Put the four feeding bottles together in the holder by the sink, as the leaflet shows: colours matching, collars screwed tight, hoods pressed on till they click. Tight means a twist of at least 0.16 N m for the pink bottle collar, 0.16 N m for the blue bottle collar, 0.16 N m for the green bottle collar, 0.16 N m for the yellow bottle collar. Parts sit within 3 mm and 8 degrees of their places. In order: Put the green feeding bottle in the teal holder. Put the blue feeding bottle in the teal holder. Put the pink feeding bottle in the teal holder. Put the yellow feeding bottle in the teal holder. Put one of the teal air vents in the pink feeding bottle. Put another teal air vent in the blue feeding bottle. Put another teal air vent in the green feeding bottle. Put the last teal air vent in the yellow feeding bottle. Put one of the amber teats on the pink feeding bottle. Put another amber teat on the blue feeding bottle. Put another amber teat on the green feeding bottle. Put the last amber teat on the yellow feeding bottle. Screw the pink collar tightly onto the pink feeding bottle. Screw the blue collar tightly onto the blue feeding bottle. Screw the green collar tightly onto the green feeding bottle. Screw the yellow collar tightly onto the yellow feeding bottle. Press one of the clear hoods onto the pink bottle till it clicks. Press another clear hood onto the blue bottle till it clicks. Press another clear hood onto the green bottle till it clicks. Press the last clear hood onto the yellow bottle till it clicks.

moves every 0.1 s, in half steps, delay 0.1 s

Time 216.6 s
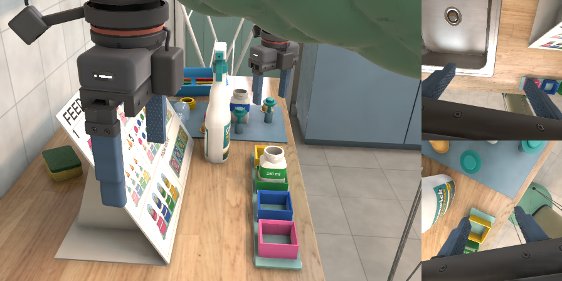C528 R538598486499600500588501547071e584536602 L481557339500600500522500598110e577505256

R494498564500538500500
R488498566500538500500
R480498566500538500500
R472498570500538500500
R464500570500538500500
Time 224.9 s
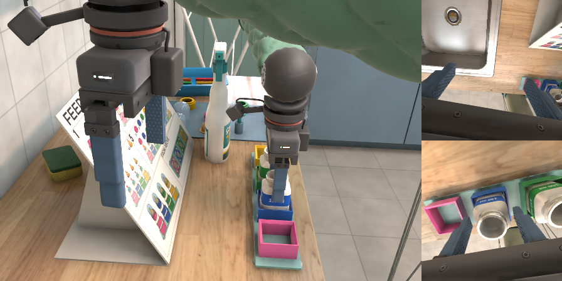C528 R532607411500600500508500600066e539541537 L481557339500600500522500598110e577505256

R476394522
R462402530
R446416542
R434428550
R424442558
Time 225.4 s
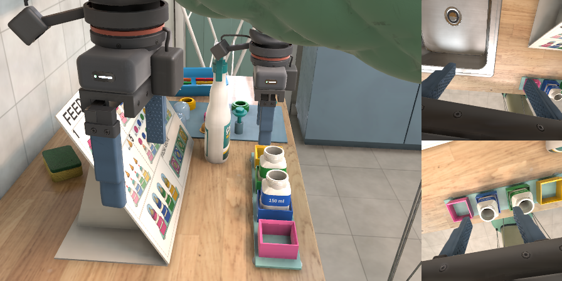C528 R521582418500600500508500600066e537526545 L481557339500600500522500598110e577505256

R420456562
R416464566
R418466570
R422470578502498502500
R430474582
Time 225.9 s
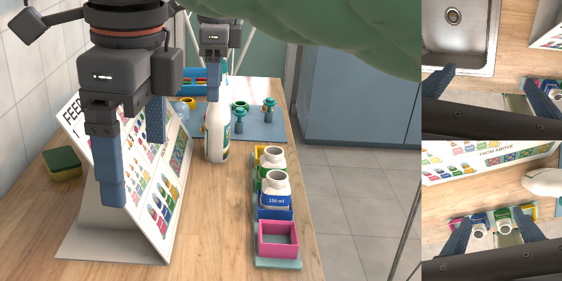C528 R498572436500600500507500600066e541518557 L481557339500600500522500598110e577505256

R440482590
R450490598
R464498606
R478504608500498500500
R488512610
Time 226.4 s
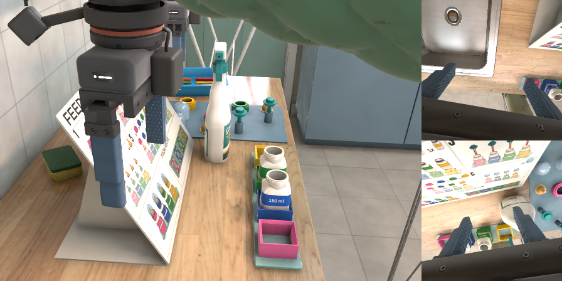C528 R484569461500600500507500600066e550515573 L481557339500600500522500598110e577505256

R494518610
R492522610
R484522608
R472524606500498500500
R462524604
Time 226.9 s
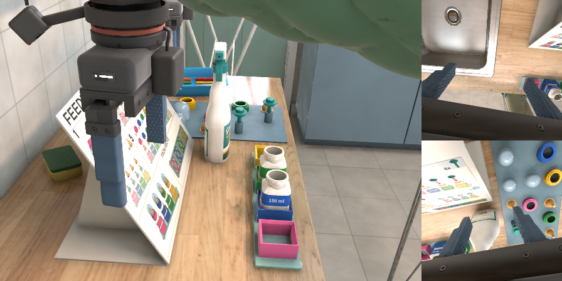C528 R480575490500600500506500600066e563516589 L482557339500600500522500598110e577505256

R452524596
R444524594
R438524586
R432526586
R430528582
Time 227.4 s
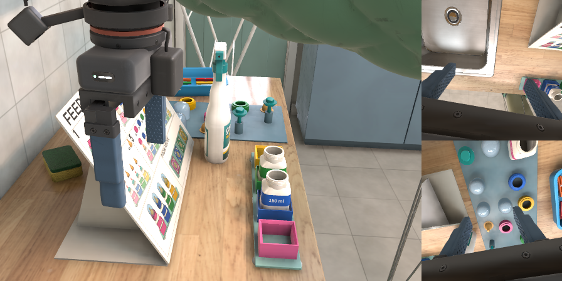C528 R464583516501600500505500600066e566518592 L481557339500600500522500598110e577505256

R432534578500498502500
R438546572
R446556564
R464558544
R482552522
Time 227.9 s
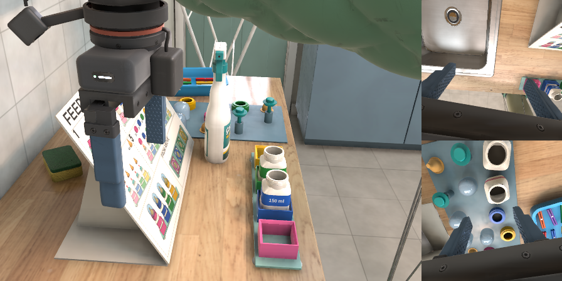C528 R447595535501600500504500600066e562523587 L481557339500600500522500598110e577505255

R494530508
R500508502
hold
hold
R504518500
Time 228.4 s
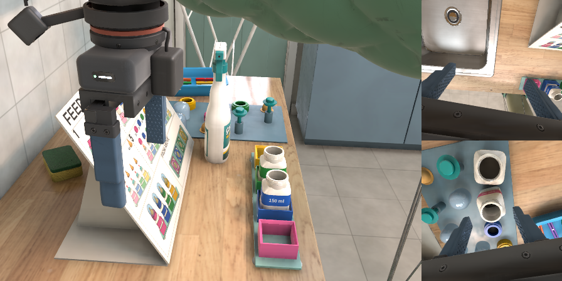C528 R446601536500600500504500600066e562525586 L482557339500600500522500598110e577505255

R504540500
R504554500
R502556500500498500500
R502548500
R504534500
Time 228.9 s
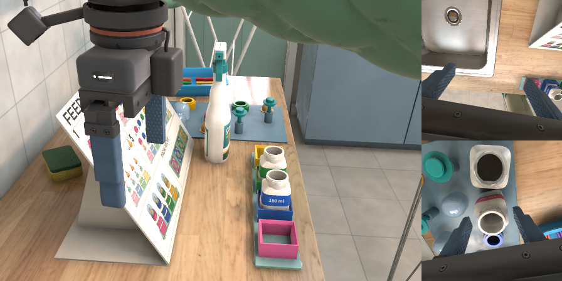C528 R445613536500600500503500600066e561531583 L481557339500600500522500598110e577505255

R504516502
hold
hold
R502498502500500500477
R502498502
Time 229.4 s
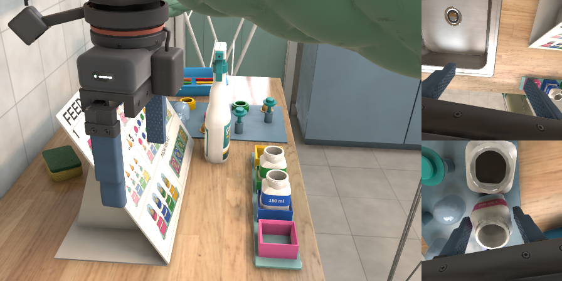C528 R446617536500600500503500600066e561532582 L481557339500600500522500598110e577505255

hold
hold
hold
hold
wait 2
R504470500
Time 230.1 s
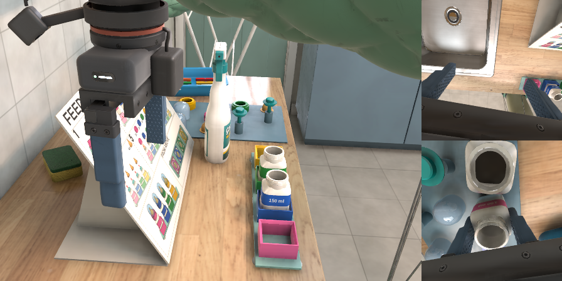C528 R446617536500600500503500600052e561532582 L481557339500600500522500598110e577505255

R508442498
R514414492
R526406480500500500500
R536402466
R550412458
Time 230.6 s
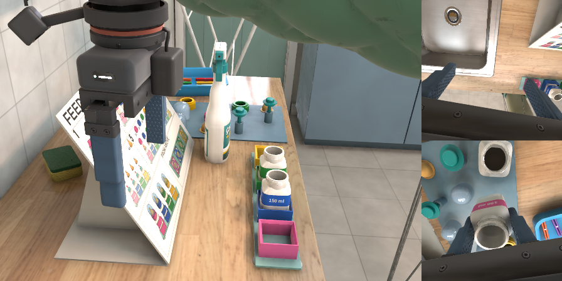C528 R450597532500600500503500600052e564523588 L481557339500600500522500598110e578505255

R560424446
R568440440
R574450432
R576458430500502500500
R576462426
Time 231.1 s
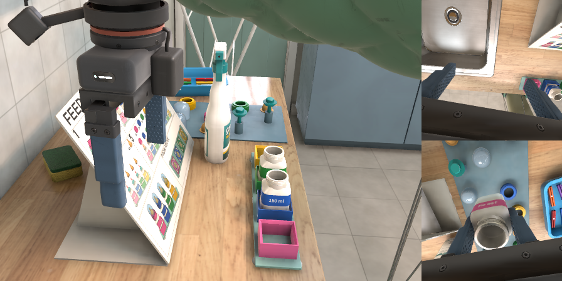C528 R468581515499600501504499600052e568517594 L481557339500600500522500598110e577505255

R572464422
R564468416498500498500
R558472408
R548478400
R536482400500502498500
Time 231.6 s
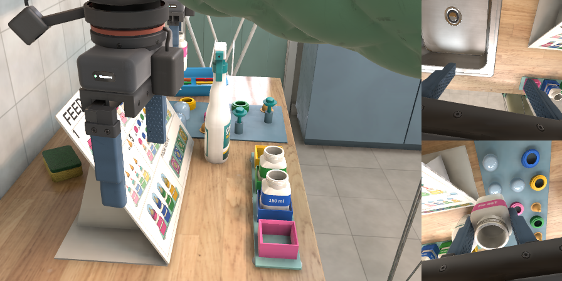C528 R484574491499600500504500600052e564516590 L481557339500600500522500598110e577505256

R522488396
R512494392
R502500392
R496504394498502502500
R498508392
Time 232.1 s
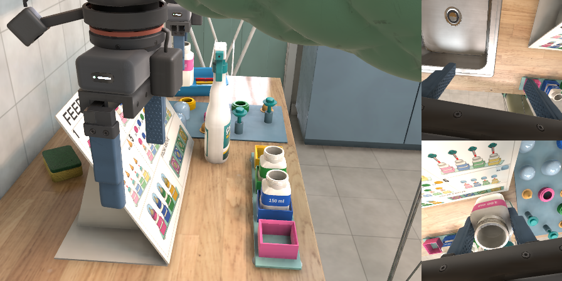C528 R486573462500600500506500600052e550518572 L481557339500600500522500598110e577505256

R504510394
R516512396500500500500
R528514398
R542514398
R550514404500502502500
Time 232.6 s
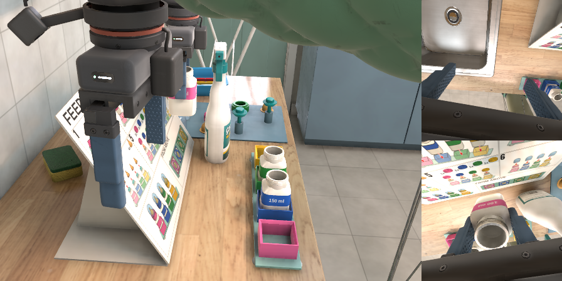C528 R490577434500600501506499600052e539522551 L481557339500600500522500598110e577505256

R558514410
R566514412
R572514418
R576516422
R578516426
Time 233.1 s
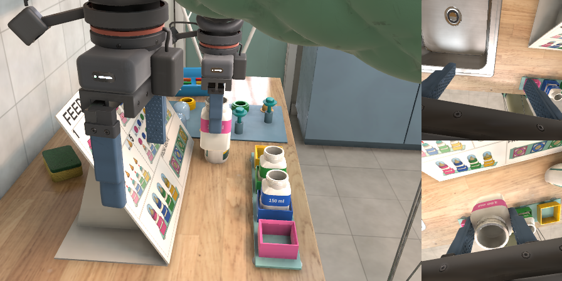C528 R507582411499600501507499600052e534527534 L481557339500600500522500598110e577505256

R580520426498502498500
R576528428
R572542430
R560558444
R548572456
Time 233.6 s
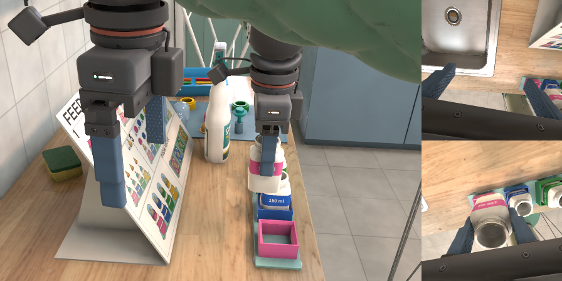C528 R526593392500600500508500600052e532535518 L481557339500600500522500598110e577505256

R530570474
R516556490
R508530500
R504506502
hold
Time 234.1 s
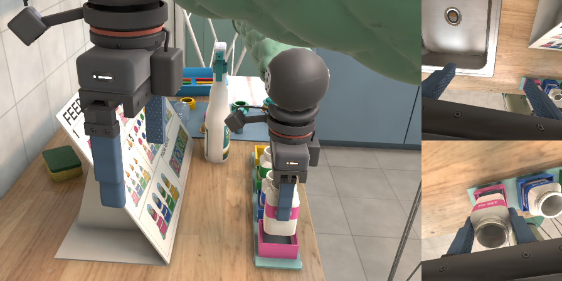C528 R530605388500600500508500600052e534542514 L481557339500600500522500598110e576505256

hold
R502512500
R502528502
R502538502500500502500e510528490
R502536502
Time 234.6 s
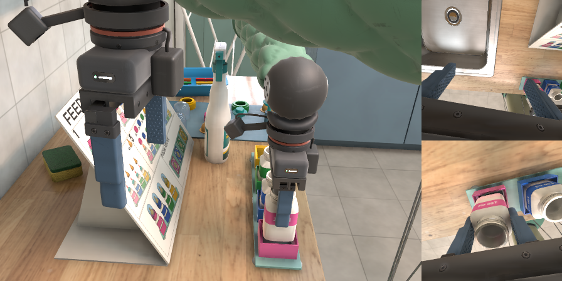C528 R530611388500600500508500600052e535545514 L481557339500600500522500598110e577505256

R504528502
R502520502
R502510502
R502502502500500500515
hold
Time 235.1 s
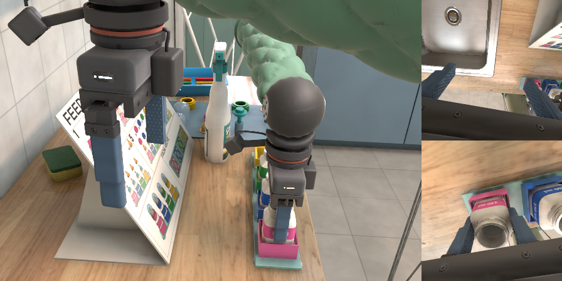C528 R530616388500600500508500600062e536548514 L481557339500600500522500598110e577505256

hold
hold
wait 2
R504470500
R504440502
R504416512
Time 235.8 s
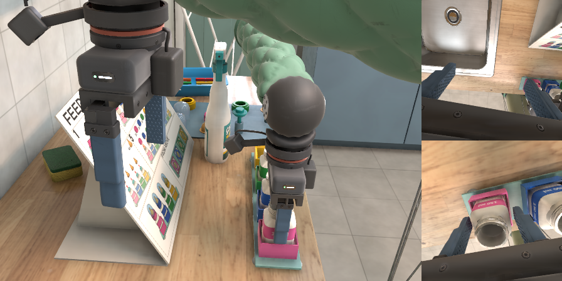C528 R530612388500600500508500600067e535544514 L481557339500600500522500598110e576505256

R506410530
R512424560e498470550
R514448590500502500500e510482580
R516472608
R516486610500502500500
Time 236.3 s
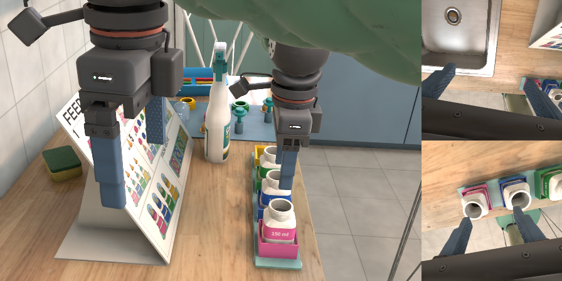C528 R532594403499600500509500600067e535536532 L481557339500600500522500598110e576505256

R518498612502504500500
R518502612
R516502612500504498500
R516500612500504498500
R514500614500504500500
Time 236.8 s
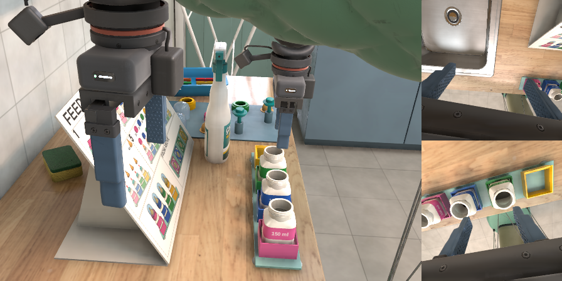C528 R536594432500600500512500599067e547533561 L481557339500600500522500598110e577505256

R514500614
R512502612502504500500
R510502612502504500500
R510502614500504498500
R508500612500504498500
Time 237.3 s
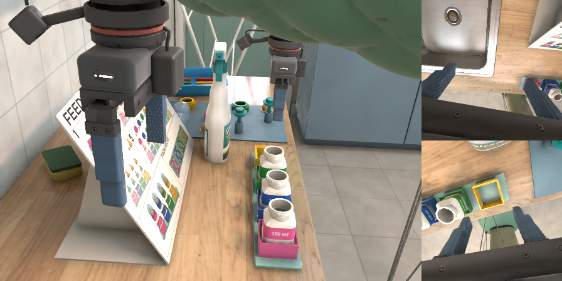C528 R538595463499600500515500599067e566529589 L481557339500600500522500598110e577505256

R500500610502506500500
R492502612
R474502604500504500500
R454500598500504500500
R436500588500504500500
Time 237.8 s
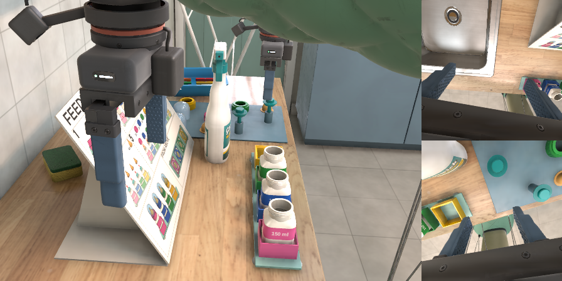C528 R535596492500600500519500598067e587523607 L482557339500600500522500598110e577505256

R424500580500504500500
R416500570500506500500
R410498564
R406498556502504502500
R404498550502504502500e466492480
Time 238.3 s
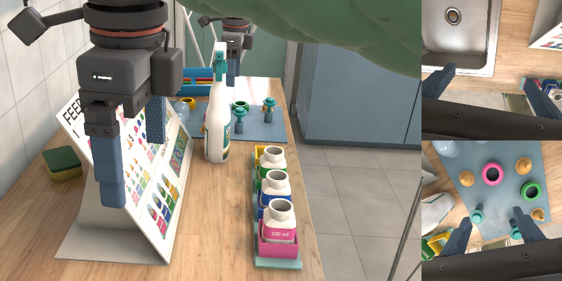C528 R512596511500600500523500597067e589521609 L481557339500600500522500598110e577505256

R404500544500504502500e460496474
R400498542500504502500e456500470
R398498538500504502500e450502464
R396498538500504502500
R396498536500504502500
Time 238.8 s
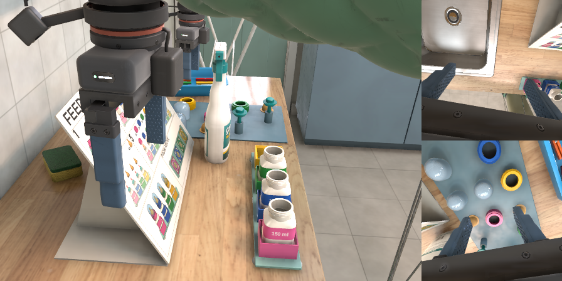C528 R481596523500600500527500596067e579519603 L481557339500600500522500598110e577505256

R398498534500504500500
R396498534502504500500
R398498532502504502500
R398498532
R398498534500502502500
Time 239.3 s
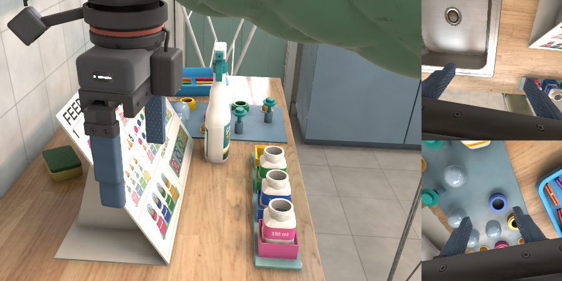C528 R456597531500600500530500595067e565520590 L481557339500600500522500598110e577505256

R398502534
R406506530
R426512524
R446516518
R474512510
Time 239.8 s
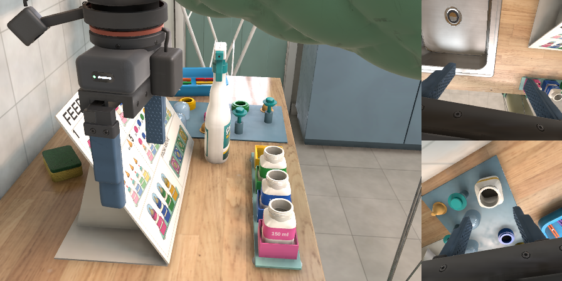C528 R431599539501600500531500595067e551522573 L481557339500600500522500598110e577505255

hold
hold
R504496502
R502500502500502502500
R502518500
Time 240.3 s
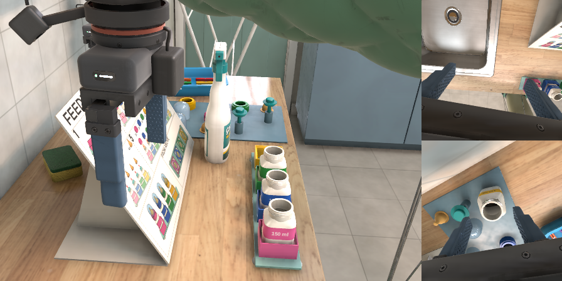C528 R429601540500600500531500595067e551522572 L482557339500600500522500598110e577505255

R504538500500502500500
R504554500
R504560500
R504550500
R504534502
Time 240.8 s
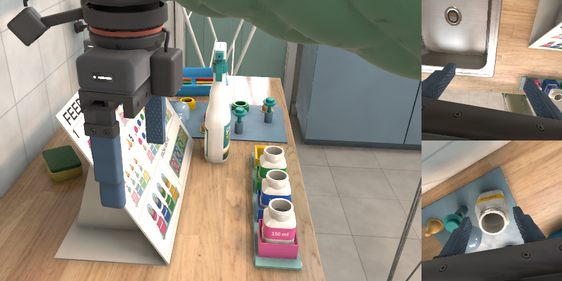C528 R428613540500600500532500595067e550529569 L481557339500600500522500598110e577505255

R504516502
R504504502
hold
R504498502500502500477
hold
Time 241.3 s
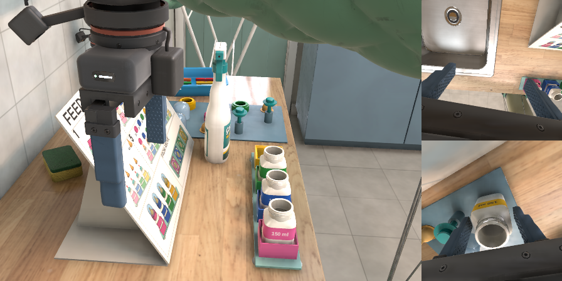C528 R429617540500600500533500595067e550530568 L481557339500600500522500598110e577505255

hold
R502496500
hold
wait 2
R510472500
R522446496
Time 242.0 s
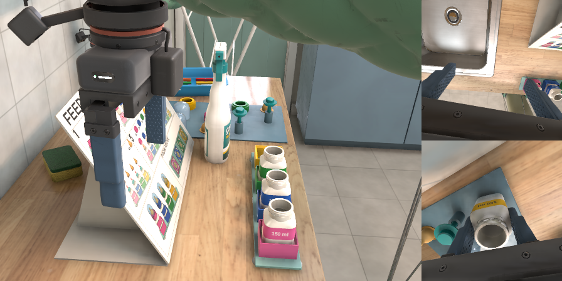C528 R429617540500600500533500594052e550529569 L481557339500600500522500598110e577505255

R550436490500498502500
R578442480500496500500
R594456476
R602468470498496498500
R606482470498494498500
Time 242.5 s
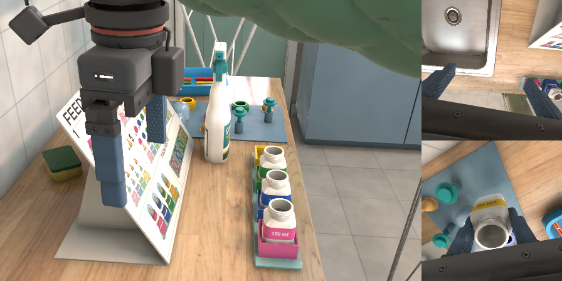C528 R446603535498600501531500595052e563523587 L482557339500600500522500598110e578505255

R606488470498494498500
R610488470500494498500e540492540
R610486468500494498500
R610484468498494498500
R610488468498492498500
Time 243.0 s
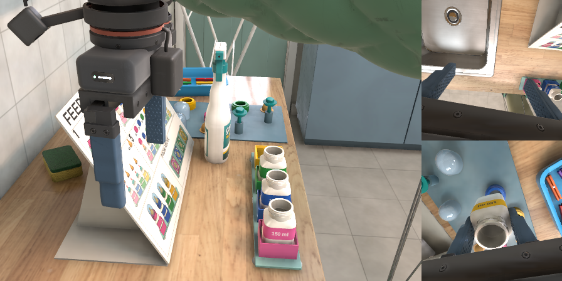C528 R474599526499600501525500597052e577520601 L481557339500600500522500598110e577505255

R610488468500492498500
R606488468500492498500
R608486466498494498500
R606486466498494498500
R606486458500492498500
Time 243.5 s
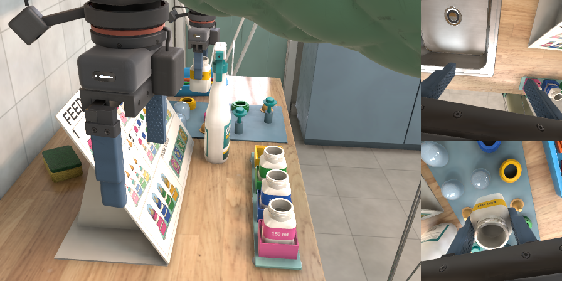C528 R505595516499600500518500598052e589519610 L481557339500600500522500598110e577505256

R600488452500492498500e508502504
R594490440500494500500e496500498
R586492430500494500500
R574496418500494498500
R558498410500494498500
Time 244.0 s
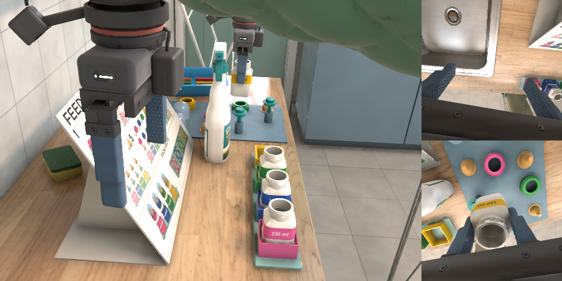C528 R527593502499600501513499599052e588521609 L482557339500600500522500598110e577505256

R540502400
R526506394498496500500
R516510392498496500500
R510512394
R508520398
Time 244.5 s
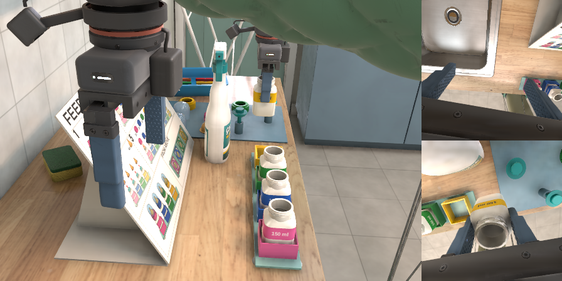C528 R534596474500600500509500600052e569529592 L481557339500600500522500598110e577505256

R508530406e434534416
R508540432
R504540462
R504526486
R504508498
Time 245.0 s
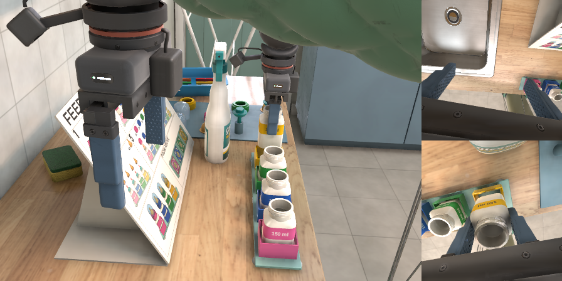C528 R535605455500600500509500600052e559536578 L481557339500600500522500598110e577505256

hold
hold
R502512502500498500500
R502526504
R502536504
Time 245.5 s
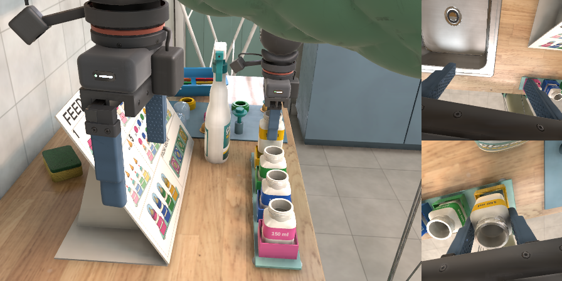C528 R536608455500600500508500600052e560538578 L481557339500600500522500598110e577505256

R502534504
R502528502500498500500
R502522502
R502510500
R502502500500500500515
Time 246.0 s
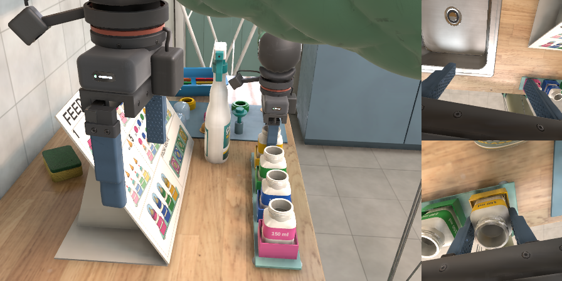C528 R536616455500600501507499600052e561541577 L481557339500600500522500598110e577505256

hold
hold
hold
R502498502
hold
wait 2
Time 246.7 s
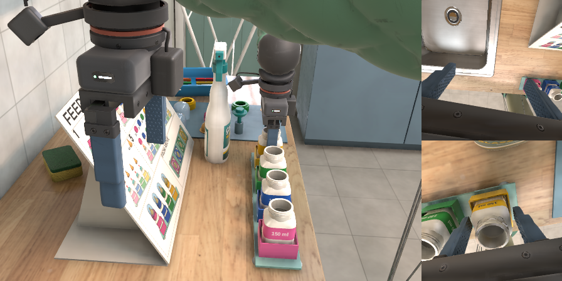C528 R535616455500600501507499600067e561541577 L481557339500600500522500598110e577505256

R502474502
R502446502
R502422508
R502416518500498500472
R496428544500486500500
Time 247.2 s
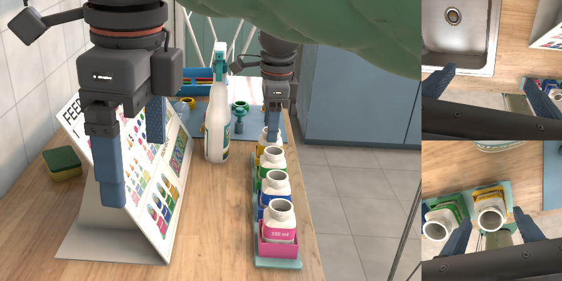C528 R535602457500600500507500600067e560534580 L481557339500600500522500598110e577505256

R492454568500474500500
R490480578500468500500
R490498576500466500500
R492508566500466500500
R490510562500466500500
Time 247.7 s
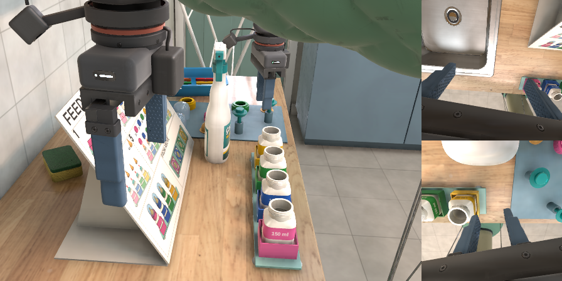C528 R532597475500600500478500598039e571525594 L481557340500600500522500598110e577505256

R484514558500466500500
R476516560500464500500
R468514562500466500500
R466514562500468500500
R472522552500474500500
